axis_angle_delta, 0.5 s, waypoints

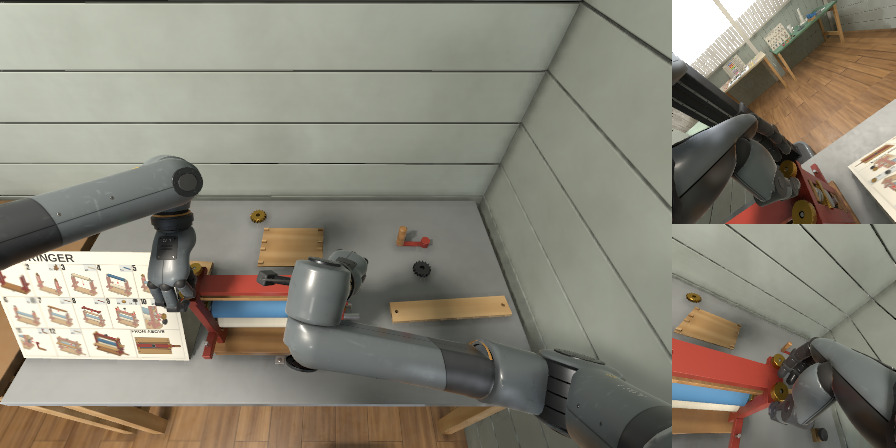R 424 -7 292, -1 0 -100, 91 -41 0, 35, tips 17 21 123, 26 73 124, 6 72 124, -13 40 66. L 423 296 293, 1 0 -100, 100 1 1, 35, tips 17 -21 123, 26 -72 124, 6 -72 125, -13 -40 66. Base. Head 0 50. Camera 127 0 851, 64 0 -77, 0 -100 0

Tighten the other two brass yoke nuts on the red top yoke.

right position: -0.1 0.0 0.0; rotation: 0.01 0.00 1.00 49.5; gripper: 3.5; thumb: 0.0 0.0 0.0; index: 0.0 -0.1 0.0; middle: 0.0 0.1 0.0; ring: 0.0 0.0 0.0
left position: -0.3 -0.2 -0.1; rotation: 0.00 0.00 1.00 47.6; thumb: 0.0 0.0 0.0; index: 0.0 0.0 0.0; middle: 0.0 -0.1 0.0; ring: 0.0 0.0 0.0
